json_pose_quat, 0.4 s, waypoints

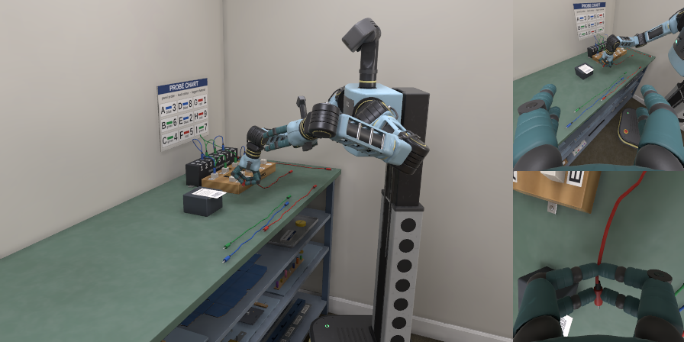R 509 -103 79, 26 -16 -95, -95 12 -28, 0, tips 19 -6 108, 19 6 108, -19 10 108, -19 -11 108. L 361 461 392, 31 -86 -40, -94 -34 0, 112, tips 19 66 131, 19 -66 131, -19 -66 131, -19 66 131. Base. Camera 443 1759 685, 1 -96 -28, -100 -1 0
{"right": {"position": [0.509, -0.103, 0.079], "rotation": [0.045, -0.647, 0.746, -0.149], "gripper": 0.000, "thumb": [0.019, -0.006, 0.108], "index": [0.019, 0.006, 0.108], "middle": [-0.019, 0.010, 0.108], "ring": [-0.019, -0.011, 0.108]}, "left": {"position": [0.361, 0.461, 0.392], "rotation": [0.312, 0.685, -0.482, 0.448], "gripper": 0.112, "thumb": [0.019, 0.066, 0.131], "index": [0.019, -0.066, 0.131], "middle": [-0.019, -0.066, 0.131], "ring": [-0.019, 0.066, 0.131]}, "base": [0.000, 0.000, 0.000]}

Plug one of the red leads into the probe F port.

{"right": {"position": [0.541, -0.186, 0.138], "rotation": [0.008, -0.735, 0.544, -0.405], "thumb": [0.019, 0.004, 0.100], "index": [0.019, -0.009, 0.094], "middle": [-0.019, -0.006, 0.095], "ring": [-0.019, 0.005, 0.095]}, "left": {"position": [0.361, 0.462, 0.392], "rotation": [0.312, 0.686, -0.481, 0.448]}, "base": [0.000, -0.001, 0.000]}
